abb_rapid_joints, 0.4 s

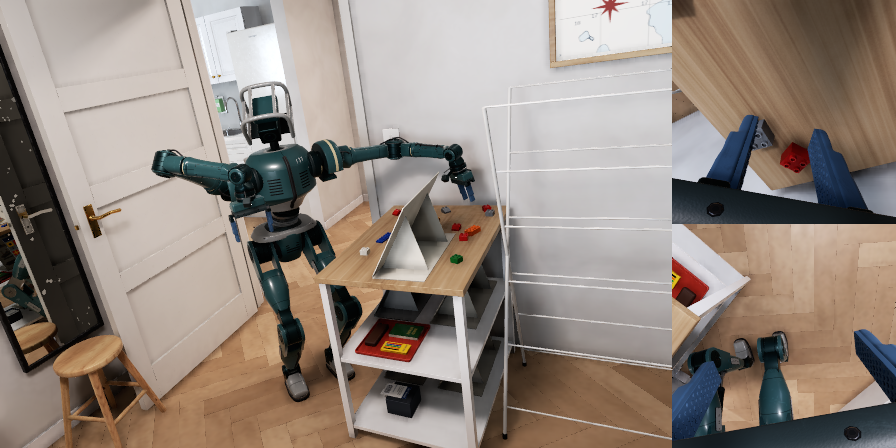R joints -36 132 42 111 -60 77 -135, 409 -255 997, 0 0 -100, 0 -100 0, 110. L joints 30 85 -31 71 76 -79 -112, 385 684 856, 10 21 -97, -99 12 -7, 43. Torso joints 319. Base. Camera 1990 -620 1531, -87 37 -33, 44 88 -17
T_ROB_R: MoveAbsJ [-35.6,131.8,42.2,111.5,-59.5,77.2,-134.9], vmax, fine, tool0;
T_ROB_R: g_MoveTo 110.0;
T_ROB_L: MoveAbsJ [30.3,85.2,-31.4,71.1,76.3,-79.0,-111.7], vmax, fine, tool0;
T_ROB_L: g_MoveTo 42.6;
Set_torso [319.1];
Set_base [0.0,0.0,0.0];

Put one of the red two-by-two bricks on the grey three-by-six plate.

T_ROB_L: MoveAbsJ [33.8,79.1,-30.8,51.2,70.7,-72.2,-141.8], vmax, fine, tool0;
Set_base [0.1,-0.1,0.0];
